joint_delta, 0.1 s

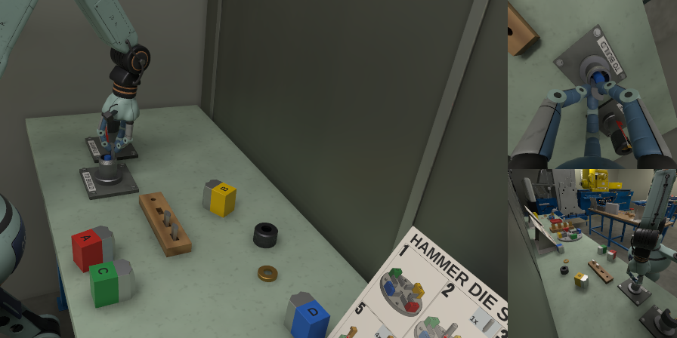R joints -30 18 120 0 44 -92, 299 202 111, -17 -1 -99, -51 85 8, 6, tips 0 -9 146, 12 7 147, -8 5 145. Torso joints 274. Base. Camera 178 -982 728, 36 80 -49, 93 -35 11

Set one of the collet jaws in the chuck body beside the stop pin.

R501506502500492499494t501507496i485489490m506500497 B500500500
